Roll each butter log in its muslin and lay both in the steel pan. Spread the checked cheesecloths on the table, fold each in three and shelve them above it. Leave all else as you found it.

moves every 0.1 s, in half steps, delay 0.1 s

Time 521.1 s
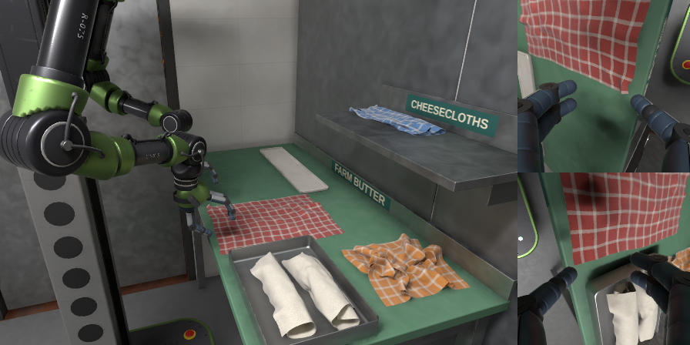C523 R470625458554582519578443525061t500460646i512538647m488538647e417539380 L452625517555582516422557474061t500540645i512462647m488461647e361539544

R494572493 L490572502503500493500
R497556495501500496500 L494556501
R497534497502500498500 L496534501
L498516500
L500504500500500500500
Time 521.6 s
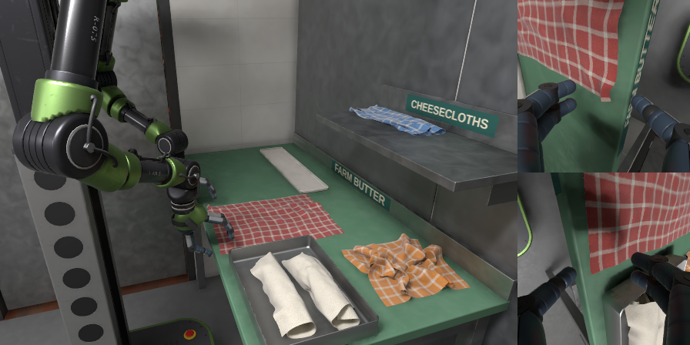C523 R470639457559579519575438524062t500460646i512539647m488539647e422541381 L451639518559579519425561475062t500540645i512461647m488461647e365540546

R500500500
hold
L500500500
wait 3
R500500502
hold
hold
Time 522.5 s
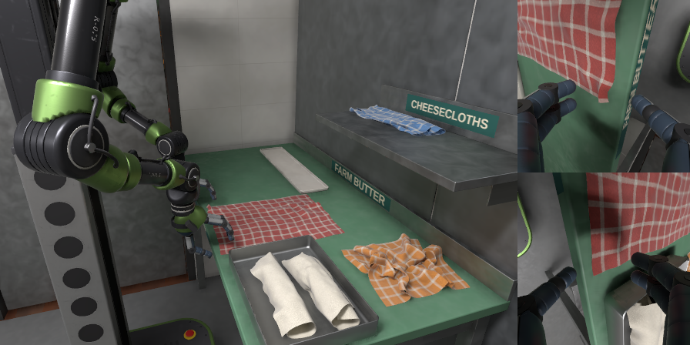C523 R470639457559579519575438524062t500460646i512539647m488539647e422541381 L451639518559579519425561475062t500540645i512461647m488461647e365541546

hold
R500506500 L500506500
R498514500 L500514498
R496524501 L500526498
R496532501 L500532498
R497538503 L502538498
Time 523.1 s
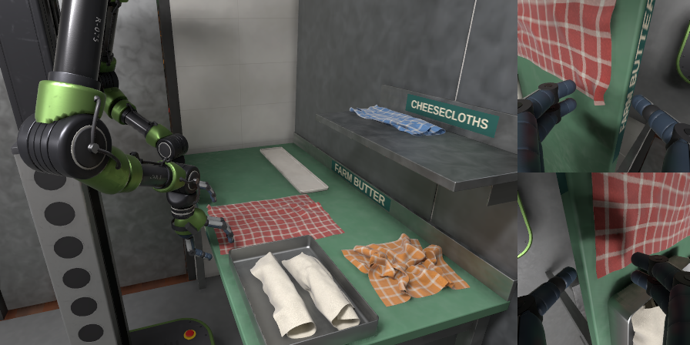C523 R469642457559579519575438525062t500460646i512539647m488539647e423542382 L451642518559579519425562475062t500540645i512461647m488461647e366541546

R497538503 L500538498
R495534503 L500534498
R496526501 L500524498
L500514500
R498506500 L500506500
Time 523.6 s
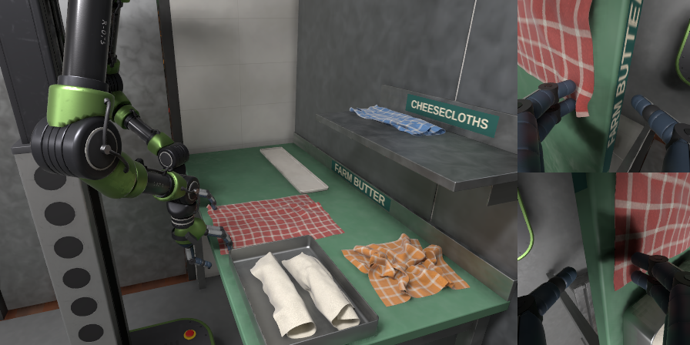C523 R469649458559579519575438525062t500460646i512539647m488539647e425544385 L451649518559579519425562475062t500540645i512461647m488461647e370543544

hold
hold
hold
R502498500 L502500500
Rt500505499i500496499m500496499 L502498502t500495500i500503500m500503500
R504496501t500503500i500497500m500497500 L502496500t500497500
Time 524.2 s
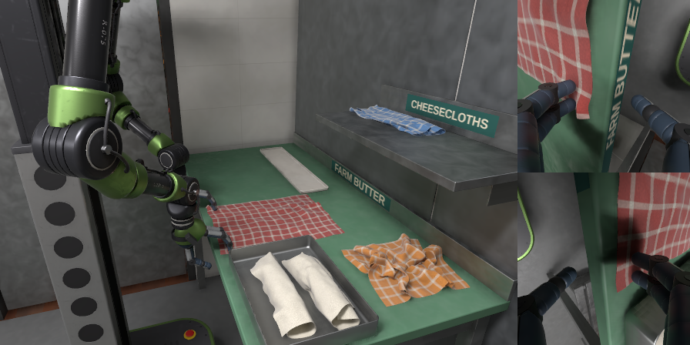C523 R469649458559579519575438524062t500460646i512539647m488539647e426544386 L451650518559579519425561475062t500540645i512461646m488461647e370543544

R504496501t500505499i500496499m500496499 L498496500t500495500i500504500m500504500
R504496501t500512498i500490499m500490499 L496496499t500488498i500510499m500510499
R502496502t500505500i500495500m500495500 L496496499t500495500i500505500m500505500
R500496500t500500501i500500501m500500501 L496496499i500504500m500505500
R498496498t500503500i500496500m500496500 L494496499t500497500i500504500m500504500
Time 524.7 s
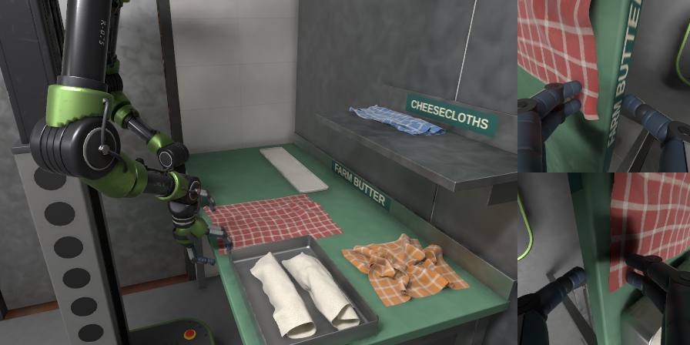C523 R469649458559579519575438524045t500470645i512532646m488532646e425544386 L451649517559579519425562475046t500531645i512468646m488467647e370543544

R496496499t500512497i500490498m500490498 L493496497t500494499i500505499m500505499
R496496499t500514497i500488498m500488498 L493496497t500493499i500505499m500506499
R496496499t500498501i500497500m500497500 L495496497t500501501i500501500m500501500
R496496499t500502500i500498500m500498500 L496496499t500496500i500504500m500505500
R496496499t500502500i500498500m500498500 L496496499t500499501i500501501m500502501
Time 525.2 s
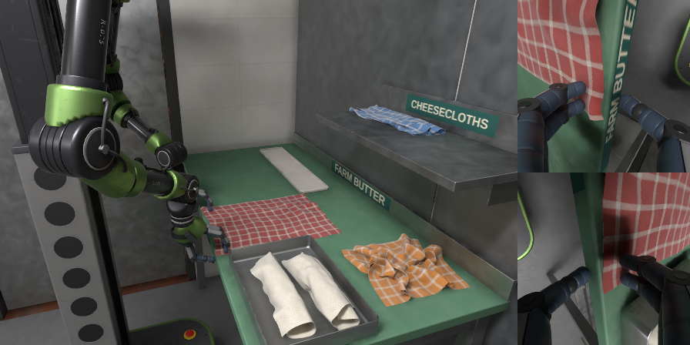C523 R468648457559579519575438525033t500475644i512526646m488526646e425543385 L449648517559579519425561475038t500527645i512472646m488472646e370542546

R496496499t500505499i500497500m500497500 L496496499t500496501i500504501m500504501
R496496499t500504500i500497500m500497500 L496494499i500504501m500504501
R496496499t500501502i500497501m500497501 L495494497t500496500i500505500m500506500
R496496499t500501502i500497501m500497501 Li500505500m500506500
R494496499t500502501i500497501m500497501 L495496497t500495499i500504499m500504499
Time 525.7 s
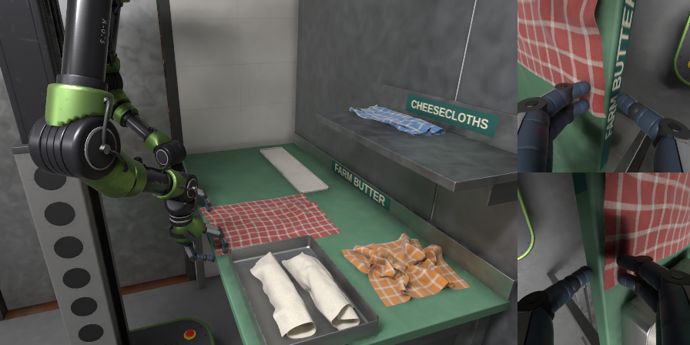C523 R468647457559579519575438524026t500479645i512522646m488522646e426543384 L448647517558579519425561475027t500522646i512477647m488478647e369542547

R493496497t500503500i500496500m500496500 L496496499t500497500i500503500m500504500
R495494497t500503499i500498499m500498499 L494496499t500496499i500503499m500505499
R495494497t500509497i500493498m500493498 L494496499t500491497i500508498m500509497
R496496499t500504500i500495500m500496500 L494496499t500496500i500504500m500506500
R494496499t500503501i500497501 L494496499t500498501i500503501
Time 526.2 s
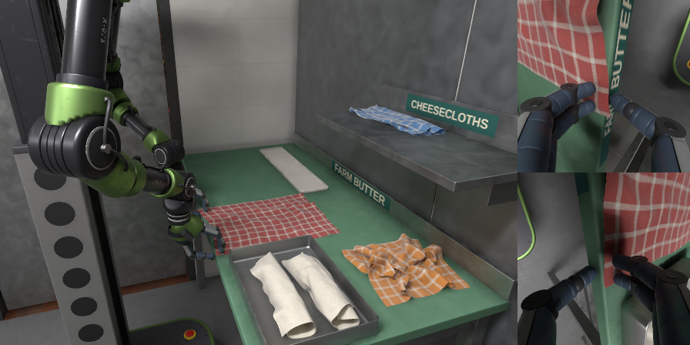C523 R467646457559579519575438524014t500485644i512517646m488517645e426542383 L447646516559579519425561475012t500514644i512484645m488485646e369541549

R496496499t500501502i500498501m500498501 L496496499t500499502i500502501m500503501
R495496497t500503501i500496501m500496501 L495496497t500498501i500504501m500504500
R495496497t500505500i500495500m500496500 L495496497t500496500i500505500m500506499
R496496499t500506500i500495500m500495500 L495496497t500495500i500505500m500506500
R496496499t500506500i500494500m500495500 L496496499t500495500i500506500m500506500
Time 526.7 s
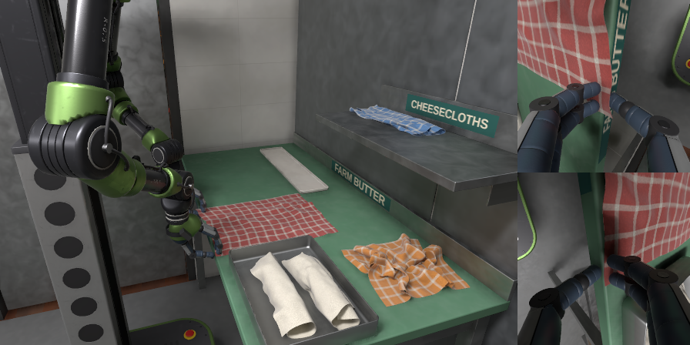C523 R465645456559579519575438524005t500490646i512511647m488512647e427542381 L446645516558579519425561475005t500511645i512489647m488489647e369541550

R496496501t500505500i500494500m500495500 Lt500495500i500505500m500506500
Rt500501500i500494500m500495500 Lt500495500i500505500m500507499
Rt500500499i500493499m500494499 Lt500495500i500506500m500508499
Ri500492499m500493499 Lt500494499i500507499m500504498
Rm500493499 Lt500494498i500506498m500507497
